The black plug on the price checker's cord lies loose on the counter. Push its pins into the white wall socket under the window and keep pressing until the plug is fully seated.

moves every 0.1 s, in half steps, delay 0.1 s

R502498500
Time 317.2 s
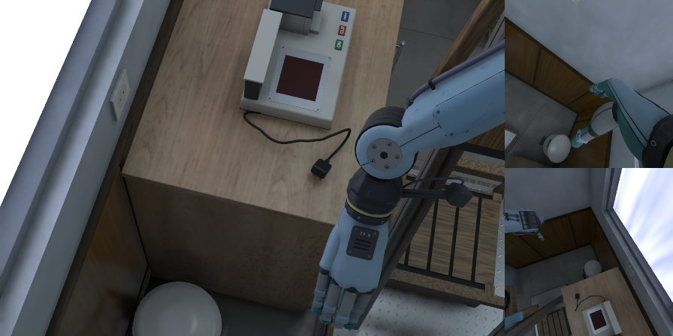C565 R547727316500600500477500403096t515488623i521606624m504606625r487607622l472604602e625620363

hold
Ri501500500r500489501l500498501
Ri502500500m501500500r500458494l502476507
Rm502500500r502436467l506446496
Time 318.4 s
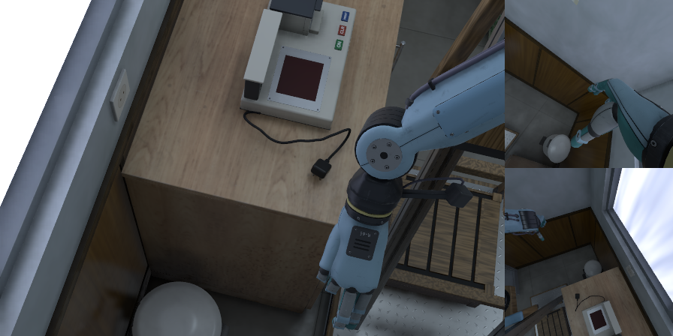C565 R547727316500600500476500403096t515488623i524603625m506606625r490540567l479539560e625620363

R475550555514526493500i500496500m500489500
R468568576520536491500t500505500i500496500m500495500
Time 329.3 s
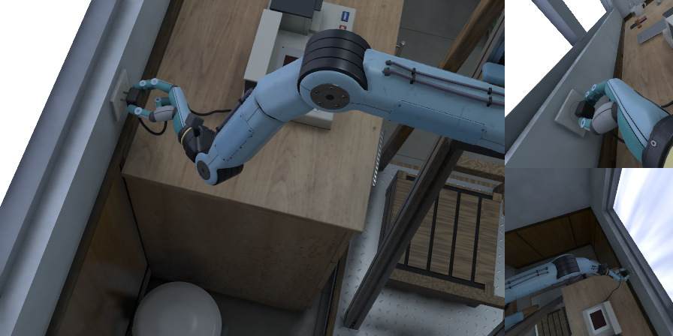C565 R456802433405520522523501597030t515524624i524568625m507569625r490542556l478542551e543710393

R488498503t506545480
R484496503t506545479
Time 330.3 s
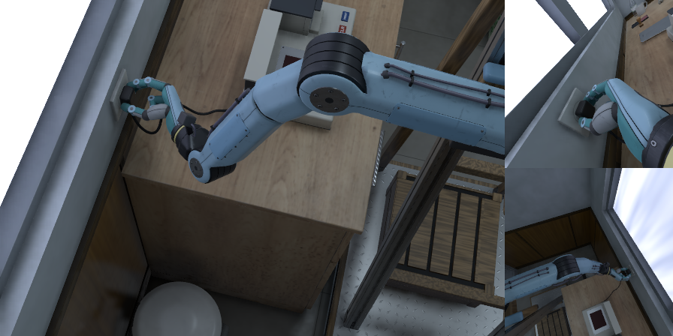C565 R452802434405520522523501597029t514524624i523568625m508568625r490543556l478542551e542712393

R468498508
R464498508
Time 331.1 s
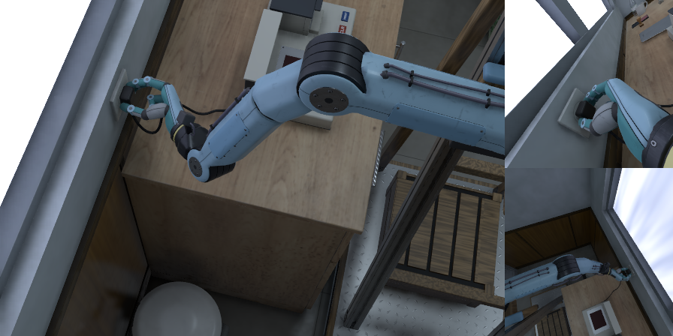C565 R452802435405520522523501597029t514523624i523567625m508567624r490543556l478542551e542712393

hold
R496498500
R498498498
R502496498
R504496496
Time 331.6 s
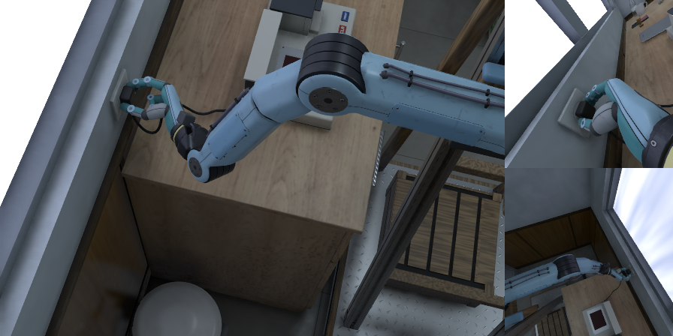C565 R452802435405520523523501597029t514523624i523567625m508567624r490543556l478542551e542712393

hold
R504498498
R504498498
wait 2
R506498498t502527492i499487497m498487496
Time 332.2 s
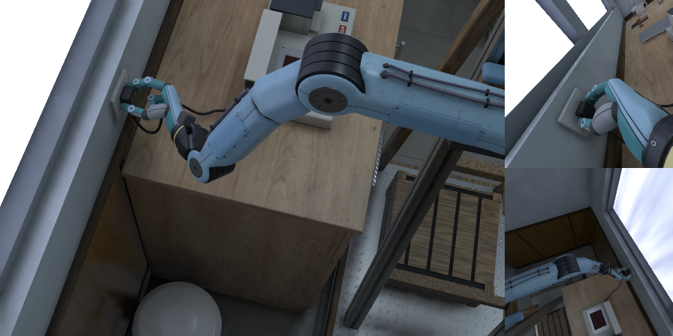C565 R452802435405520523523501597030t514523624i523568625m508568625r490543556l478542551e542712393

Rt500503500i500499500m500498500
Rt500499500i500501500m501500500
R506498498m501500500
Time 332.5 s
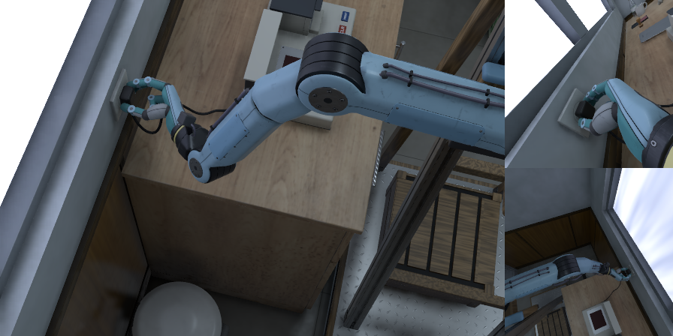C565 R452802435405520523523501597032t514522625i523569625m507568625r490543556l478542551e542712393

R510498495t500500499i500500499m500500499
R518496495t500500499i500500499m500500499
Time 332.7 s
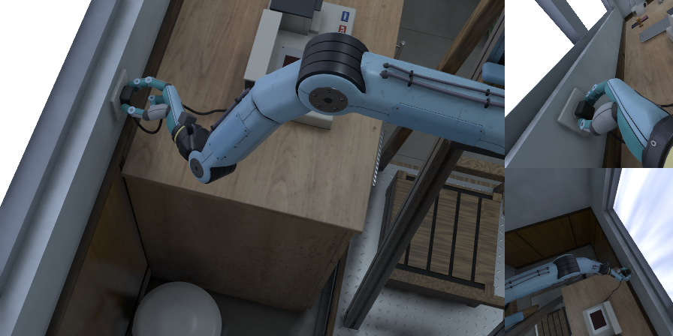C565 R453802434405520522523501597034t515521625i523570625m508570625r490543556l478542551e542712393

R530496492t500496499i499504500m500503499
R542496492t500493500i500509500m499508500r500498503l500498504
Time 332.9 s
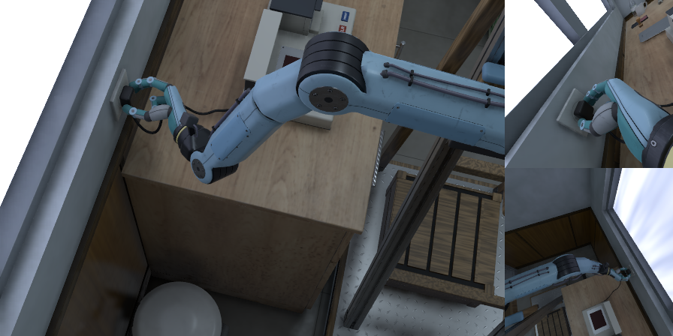C565 R454802434404520522523501597035t515521624i523571625m508571625r490543556l478542551e542711393

R553494489t500492500i500513500m499513500r500497504l500499503
R563490488t501492500i501512500m498512500r500498506l501498506
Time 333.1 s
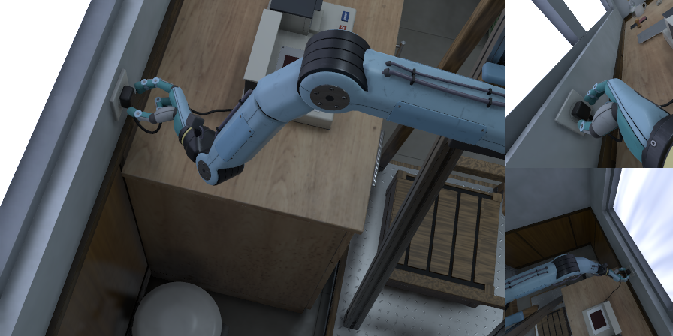C565 R457801433404520522523501597045t514516624i523576625m508575625r490542558l478541552e542710393

R567486486t501491500i501511500m499511500
R565484486t500490500i501510500m499509500l500500503
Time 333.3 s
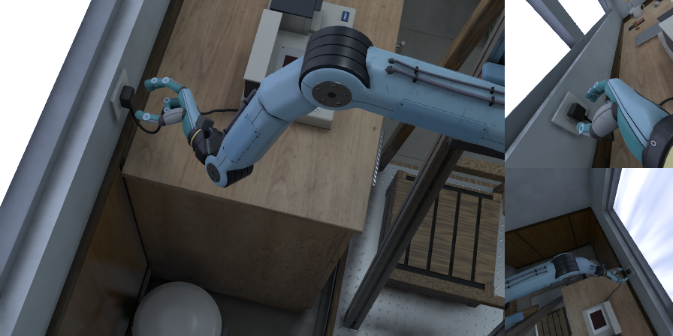C565 R462801432404520522523501597057t515512624i523584625m507584625r490540561l478540555e543707393

R559484487r500500502l500500502
R551484489i500503500m500503500r500500502l501499502
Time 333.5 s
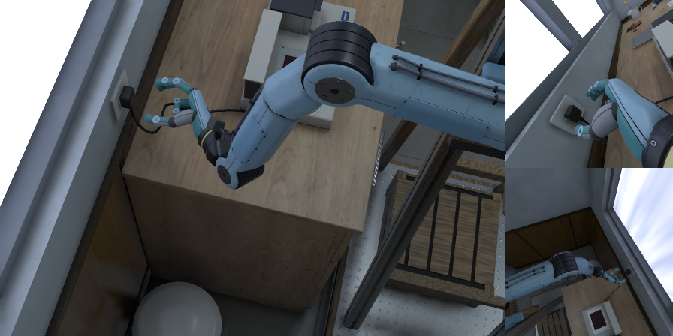C565 R467800431405520522523501597070t515506624i524591625m506589625r490541563l478540557e543704393

R542488492i500499500r500500502l501499502
R534490494r500500502
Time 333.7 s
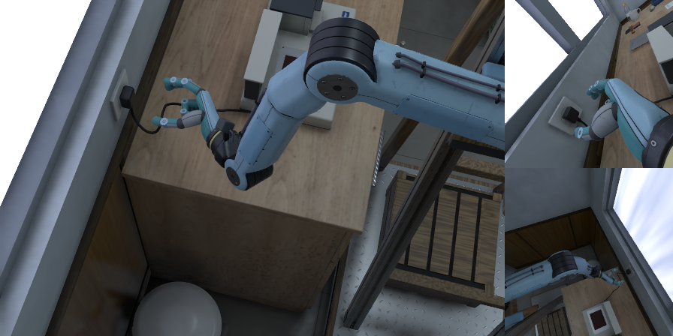C565 R471799430404520522523501597073t515503624i524592625m506591625r490540564l479539558e544702392

R522492495l500500501
Rr500500501
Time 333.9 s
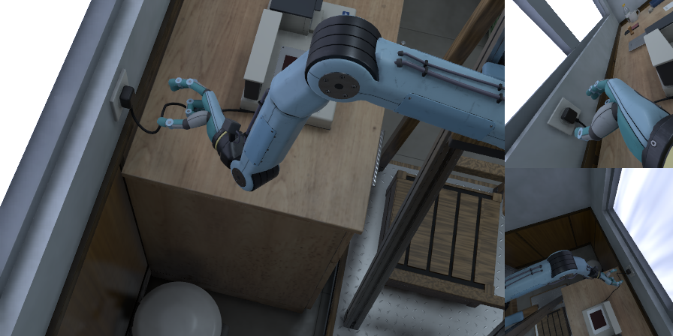C565 R473798429404520522523501597073t515503624i524591625m506591625r490540565l479539559e544700392

hold
hold
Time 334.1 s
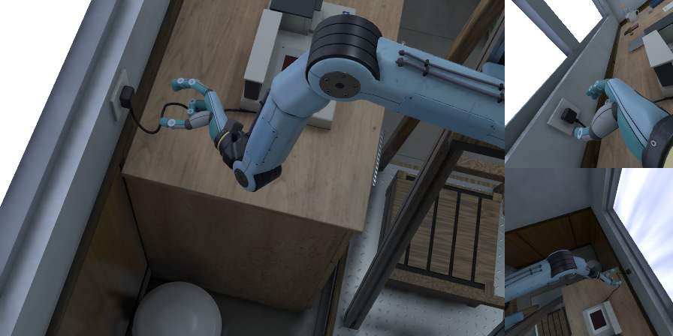C565 R474798429404520522523501597073t515503624i524591625m506591625r490540566l479539560e544700392

hold
hold
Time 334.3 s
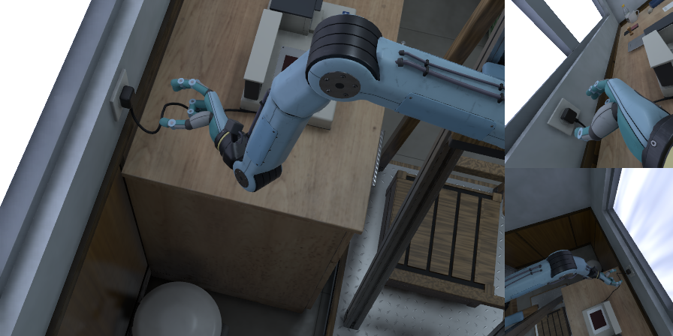C565 R474798429404520522523501597073t515503624i524591625m506591625r490540566l478539560e544700392

hold
hold
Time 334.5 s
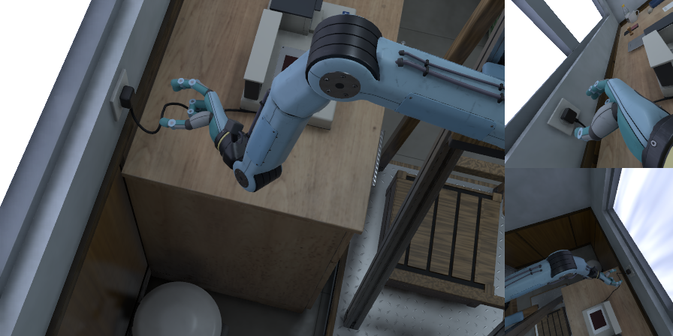C565 R474798429404520522523501597073t515503624i524591625m506591625r490540566l478539560e544700392

hold
hold
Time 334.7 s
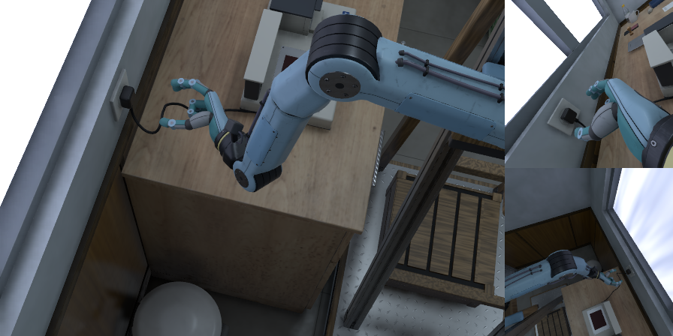C565 R474798429404520522523501597073t515503624i524591625m506591625r490540566l478539560e544700392

hold
hold
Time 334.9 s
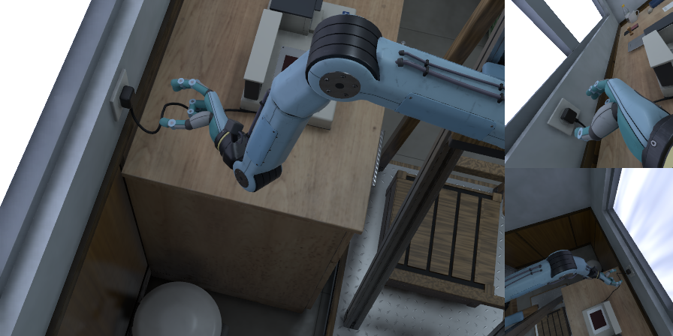C565 R474798429404520522523501597073t515503624i524591625m506591625r490540566l478539560e544700392

done
